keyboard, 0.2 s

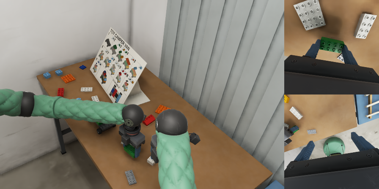R 106 737 498, 0 100 0, 46 0 -89, 110. L 2 942 733, 0 100 -1, 71 -1 -71, 62. Base. Camera 993, 3 65 76, 100 -5 0

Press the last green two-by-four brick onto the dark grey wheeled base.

R> a1 L> a23 r8 w28 q15 x10
